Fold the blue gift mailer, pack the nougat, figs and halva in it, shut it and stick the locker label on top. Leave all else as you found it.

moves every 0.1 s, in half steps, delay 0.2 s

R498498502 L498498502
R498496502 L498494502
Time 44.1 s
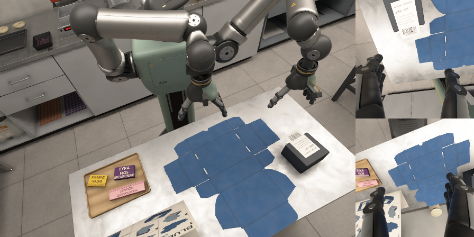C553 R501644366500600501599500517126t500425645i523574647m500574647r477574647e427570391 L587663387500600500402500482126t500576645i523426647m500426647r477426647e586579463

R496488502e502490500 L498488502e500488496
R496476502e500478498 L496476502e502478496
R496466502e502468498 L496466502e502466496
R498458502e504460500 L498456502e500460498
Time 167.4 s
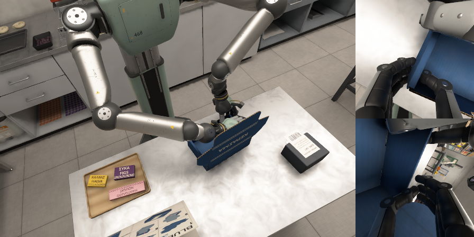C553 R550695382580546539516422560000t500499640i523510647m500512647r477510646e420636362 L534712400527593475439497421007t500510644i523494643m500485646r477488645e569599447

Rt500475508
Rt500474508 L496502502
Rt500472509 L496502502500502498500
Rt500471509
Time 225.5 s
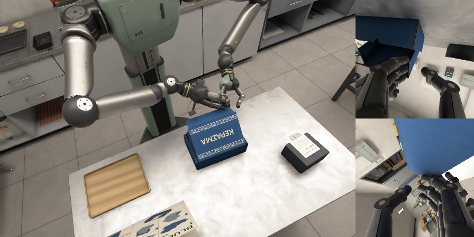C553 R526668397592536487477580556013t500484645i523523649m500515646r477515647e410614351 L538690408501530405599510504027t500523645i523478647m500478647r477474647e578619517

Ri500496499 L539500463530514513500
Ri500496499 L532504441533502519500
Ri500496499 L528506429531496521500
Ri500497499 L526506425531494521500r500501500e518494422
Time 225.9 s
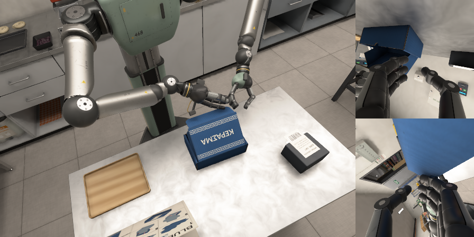C553 R526668397592536486477580556013t500484645i523519648m500515646r477515647e410615351 L547690406483546413598517490028t500523645i523478647m500478647r477477647e579606523

Ri500498500 L526504427531494521500e516490414
Ri500498500 L528502429531494521500
L526504429531494521500
L526506427531494521500
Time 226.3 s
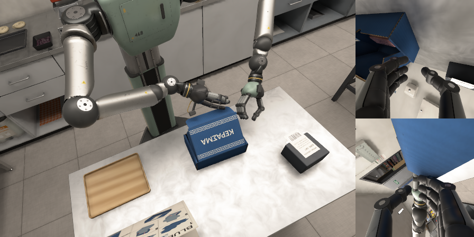C553 R526668397592536486477580556013t500484645i523515647m500515646r477515647e410614351 L554692390478561424594534500028t500523645i523478647m500478647r477478647e583605508

L526506427531494519500i500501500m500501500
Ri500501500 L526504427531494519500t500499500i500502500r500501500
L518508433529492521500t500498500
Ri500502500 L508512442527490521500t500499500i500501500
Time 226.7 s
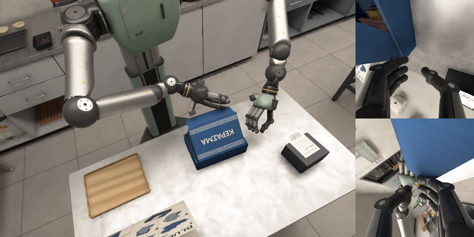C553 R526668397592536486477580556013t500484645i523513647m500515646r477515647e410614351 L561694375470572437587548513028t500523645i523478647m500478647r477478647e583604488

L495518454527488521500
L485522462525486521500t500496499i500503499m500503499r500503499
Ri500502501 L475528471525484521500t500500501i500501500m500501500r500501500
L463530477525484521500t500496500i500504500m500504500r500504500
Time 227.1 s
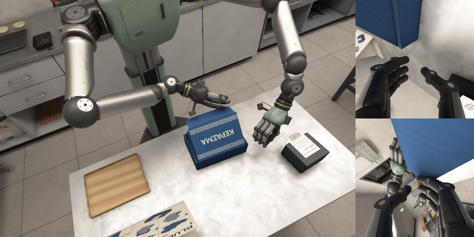C553 R526668397592536486477580556013t500484645i523513646m500515646r477515647e410615351 L563697362461577450576558530026t500522645i523480647m500479647r477479647e578606467

Ri500503501 L442530484521488521500m500504500r500504500e465524449
L424528488517490522500t500495498i500503499m500502499r500503499e471524457
L442518496510494514500t500499500i500501500m500500501r500501500e481518472
L474506499t500499500m500500501e490510484
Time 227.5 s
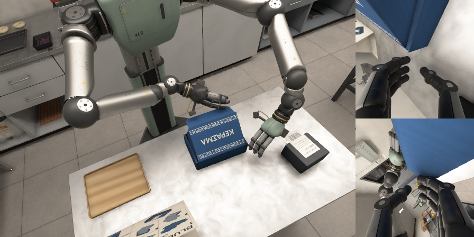C553 R526668397592536486477580556013t500484645i523514647m500515646r477515647e410615351 L555703357453578459561563548020t500520645i523482647m500482646r477482646e571611454

Lt500495499i500502500m500503500r500502500e494504492
Ri500503500 Lt500501501i500500501m500501500r500500501
Lt500499500i500501500m500502499r500501500
Lt500502501
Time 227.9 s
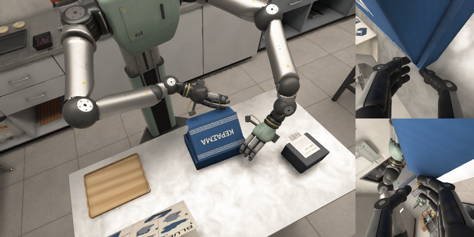C553 R526668397592536486477580556013t500484645i523514647m500515646r477515647e410615351 L547706355449577461556564552017t500517644i523484646m500483647r477483646e569613452

Ri500503501
L498500502
hold
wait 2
R492504514500506498500 L492498504500502500500
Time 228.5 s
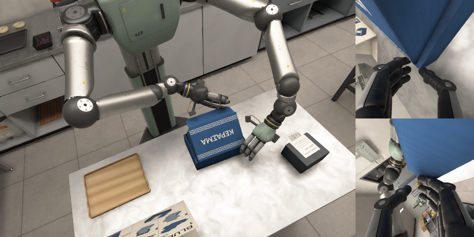C553 R526668397592536486477580556013t500484645i523515647m500515646r477515647e410614351 L548706356449577461556564552015t500517645i523484646m500485646r477484646e569613452

R489508524500510498500 L486498504500504500500
R491506520 L482498504500504500500
R496504506500502500500t500499500 L484498504500504500500
R498512498 L490498502
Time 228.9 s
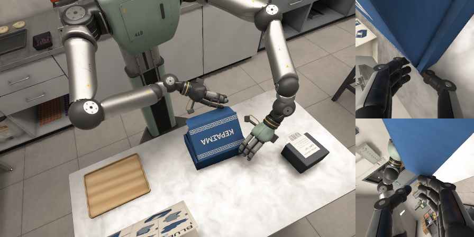C553 R525669400592535483480580557013t500484645i523515647m500515646r477515647e412619352 L546706356448577462557564551015t500517645i523484646m500485646r477484646e569613452

R500522494t500498500i500503501m500501500r500501500
R502526490500502500500 Li500499500
R504524486500504502500i500504501m500502500
R504524482500504504500t500498500i500506501m500503500r500502500
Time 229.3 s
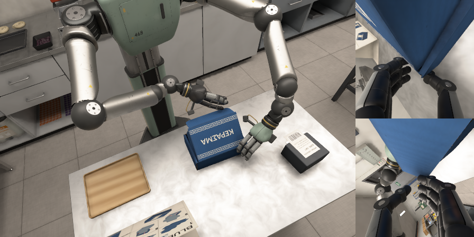C553 R525672399592536482480580557014t500483645i523515647m500515647r477515647e412621353 L545706356448576463558564550015t500517645i523485646m500485646r477484646e569613451

R505522480500504504500t500498500i500507501
R504514484i500507501
R500504492
L496498502
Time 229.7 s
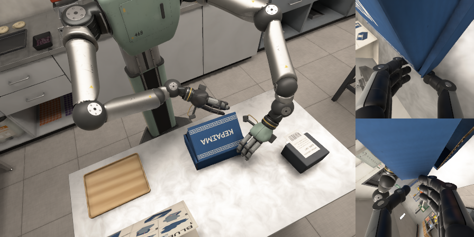C553 R526677396590538480480579558019t500481645i523517646m500518647r477517647e412622354 L545706356448576463558564550015t500517645i523484646m500485646r477484646e569613451

hold
R498500500502502502500t500498500i500505501m500501500r500502500
R500500496508504506500t500497500i500506501m500503500r500503500e502484494 Li500500501m500499501
R504498490512508510500t500498500i500505501m500501500r500502500
R506498486514508514500t500496500i500508501m500504500r500504500
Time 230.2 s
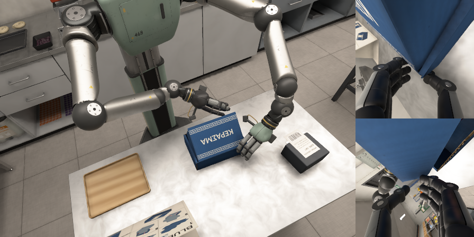C553 R526677395590538480480579558020t500480645i523519646m500518647r477518647e412622354 L544706356448576463558564550015t500517645i523484646m500485646r477484646e569613451

R506498486516508516500t500499500i500505501m500501500r500502500
R506498486516510516500t500496500i500508500m500505500r500505500
R506498484516510516500t500498500i500503500m500501500r500501500
R507502480518508518500t500493500i500505500m500504500r500504500 Li500501499
